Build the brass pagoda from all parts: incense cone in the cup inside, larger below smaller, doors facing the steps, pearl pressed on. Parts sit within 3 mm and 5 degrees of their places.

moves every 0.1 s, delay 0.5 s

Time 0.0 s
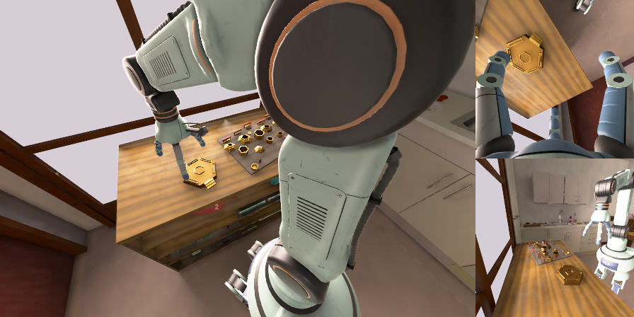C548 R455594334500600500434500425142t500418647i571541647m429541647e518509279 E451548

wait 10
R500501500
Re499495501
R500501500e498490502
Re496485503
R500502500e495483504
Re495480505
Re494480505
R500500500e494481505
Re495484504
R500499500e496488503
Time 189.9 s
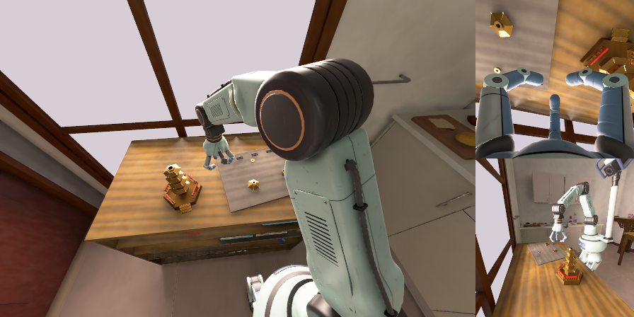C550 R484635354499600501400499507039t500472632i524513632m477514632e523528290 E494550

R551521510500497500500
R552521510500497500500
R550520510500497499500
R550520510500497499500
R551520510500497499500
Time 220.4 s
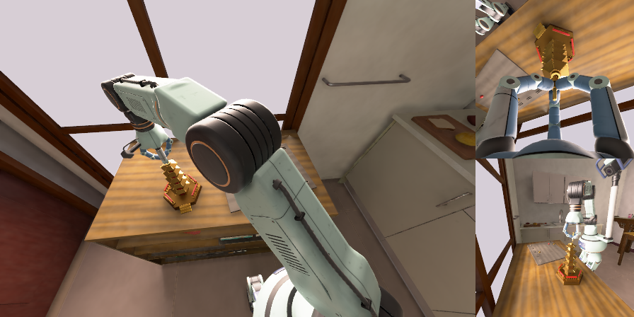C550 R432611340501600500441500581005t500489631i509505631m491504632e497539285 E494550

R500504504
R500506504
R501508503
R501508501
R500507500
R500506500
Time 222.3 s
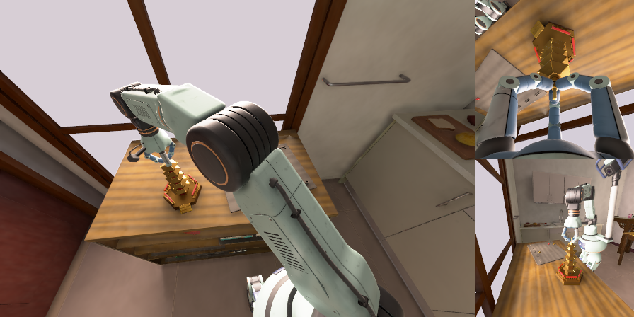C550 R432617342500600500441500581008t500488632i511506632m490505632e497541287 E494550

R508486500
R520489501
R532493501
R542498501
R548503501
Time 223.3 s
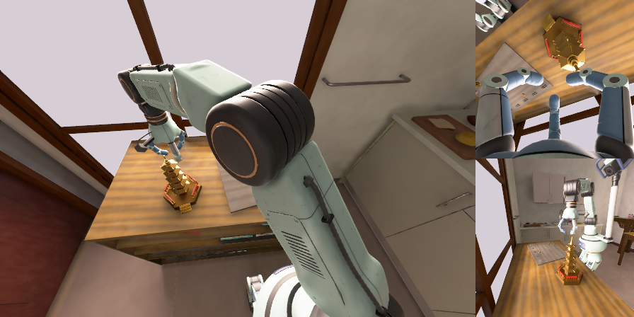C550 R448607342500600500441500581040t500472632i524514632m476513632e511528282 E494550

R549524502
R549526502
R550527501
R549527501
R550528501
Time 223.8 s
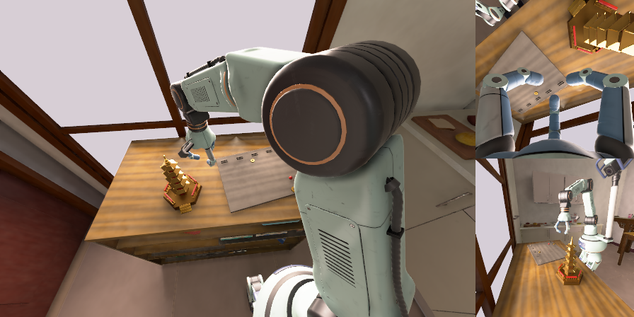C550 R475616343500600500441500581040t500472632i524514632m476513632e525520279 E494550

R549528501
R550529501
R550530501
R550529501
R549528502
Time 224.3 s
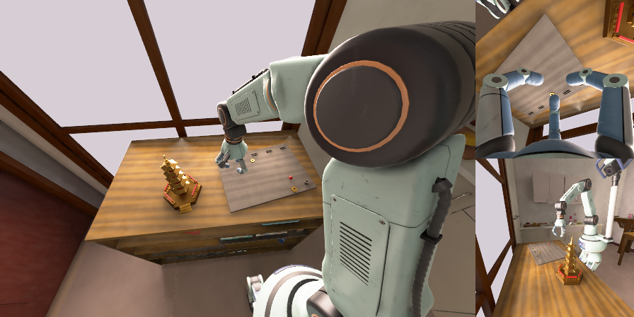C550 R502630343500600500441500580040t500472632i524514632m476513632e534518280 E494550

R550528501
R549527501
R549526501
R550525501
R549524501
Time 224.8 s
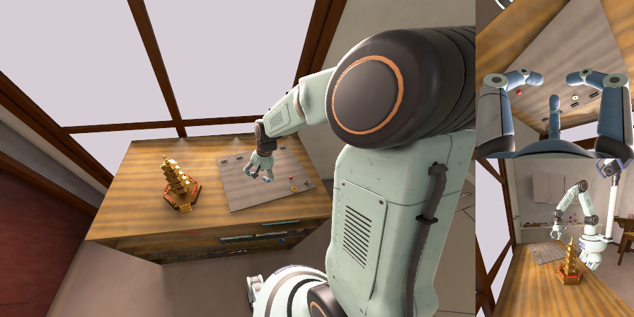C550 R529646344500600500441500580040t500472632i524514632m476513632e542521287 E494550

R543522501501501500500
R536519501
R524515501
R513512501
R505508500
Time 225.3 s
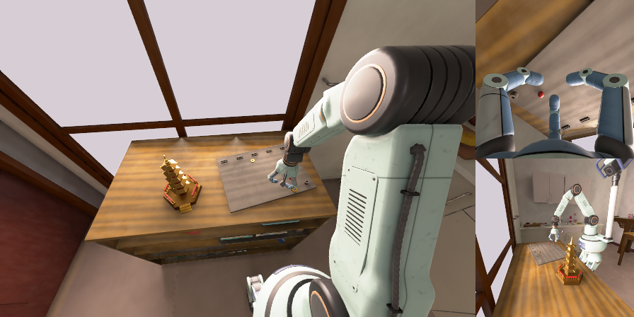C550 R556661344500600500441500580040t500472632i524514632m476513632e554527296 E494550

R501505500
R499503500
R499502500
hold
hold
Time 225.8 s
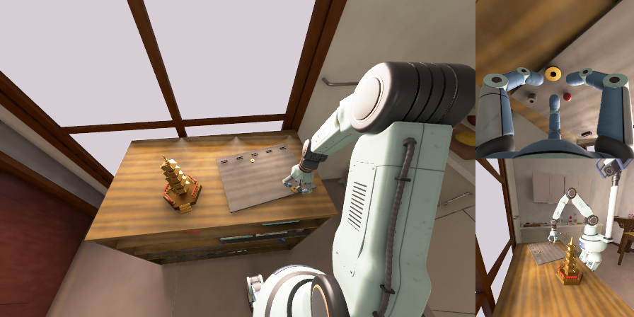C550 R570669344500600501441499581040t500472632i524514632m476513632e560532301 E494550

hold
R500501499
R500502498
R499506497
R499509497499499500500
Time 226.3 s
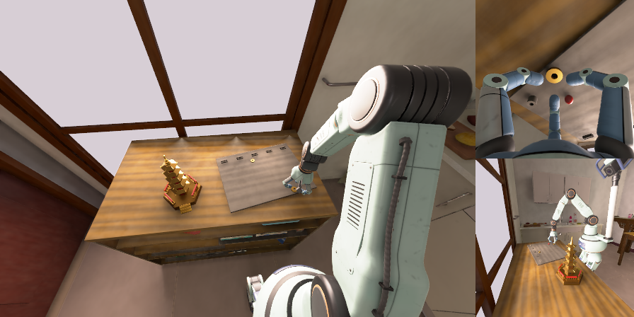C550 R570671345500600501441499581040t500472632i524514632m476513632e560533302 E494550

R499510498
R500510500
R500509500
R500506500
R500503500
R500502499
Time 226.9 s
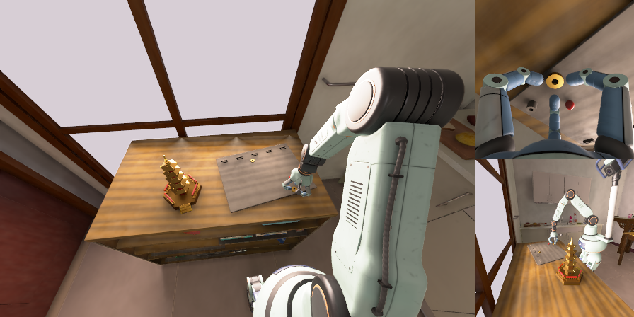C550 R570674343500600500441500580040t500472632i524514632m476513632e560535304 E494550

Ri500500501m500501501
hold
Rt500506501i496498501m504499501
Rt500505501m504498501
hold
Rt500503500i496497500m504498500
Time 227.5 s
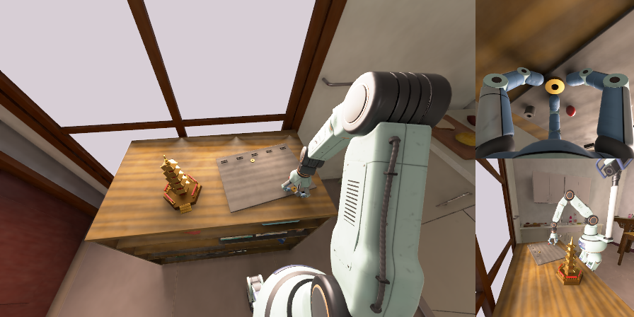C550 R570676343500600500441500580040t500472632i524514632m476513632e561537305 E494550

Ri496497500m504498500
Rt500503500i496497500m504498500
Rt500503500i496498500m504498500
Rt500499500i499500500m501499500
Rt500501498i496498497m504498497
Rt500504497i492496495m507496495
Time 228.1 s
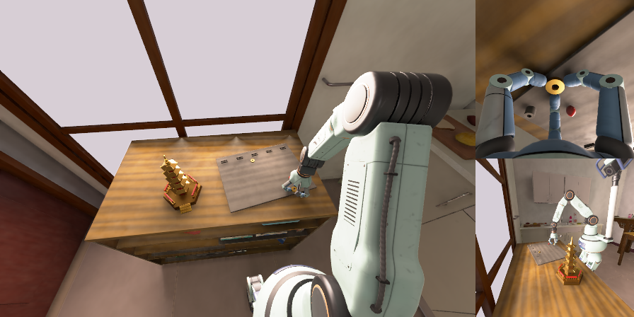C550 R570676343500600500441500580029t500478633i519511632m480511632e561537305 E494550

R500501500t500506497m508495495
R500496500t500505498i492496496m508496496
R498491500
R491486500500499500500
R482483500500497500500
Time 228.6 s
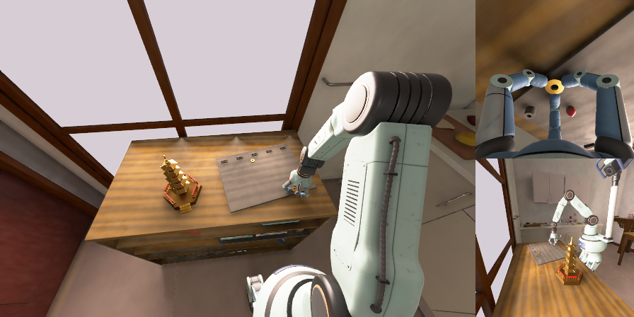C550 R570676343500600500441500580025t500479632i517510632m482510632e561537305 E494550

R470480499500496500500
R459478499500494500500
R454476499500493500500
R453475499500493500500
R452474499500493500500
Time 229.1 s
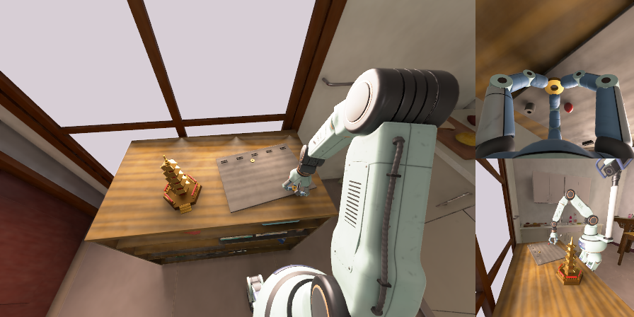C550 R567672343500600500440500580024t500480632i517509632m483510631e558533302 E494550

R452474498500493501500
R452473498499493501500
R453473499499493501500
R452472499500493501500
R452472499500493500500
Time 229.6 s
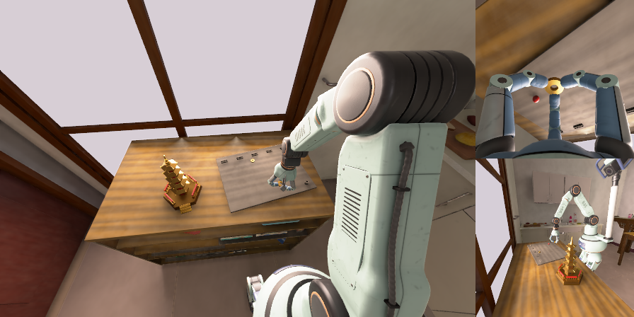C550 R545660343501600500431500572024t500480632i517509632m483510631e545525293 E494550

R452471499500493500500
R452472499499493501500
R452473499499494501500
R452472499500493501500
R452473499500493501500
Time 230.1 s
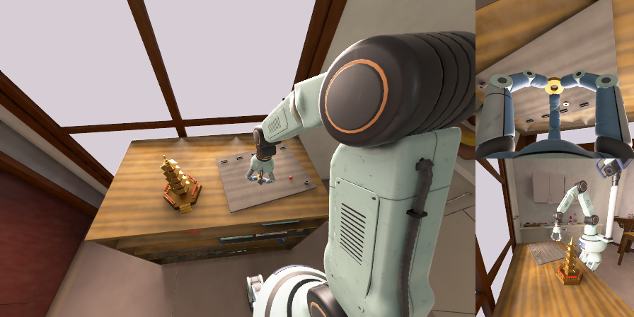C550 R519645342501600501422500562024t500480632i517509632m483510631e536520283 E494550

R452473499500493501500
R452474499500493500500
R453475498500493500500
R452476499499493501500
R453478499499493501500
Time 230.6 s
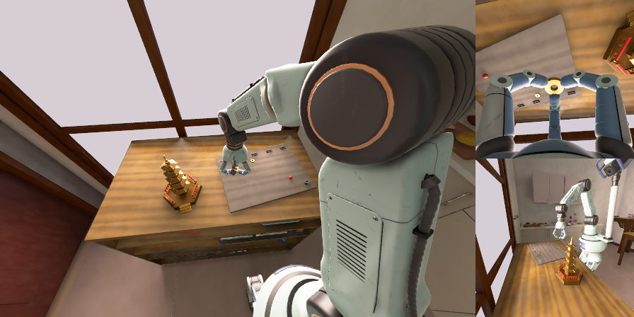C550 R492629342501600500414500552024t500480632i517509632m483510631e528519279 E494550

R452480499500493501500
R452481499500493500500
R452484499500493500500
R453488499500493501500
R458493499500494501500
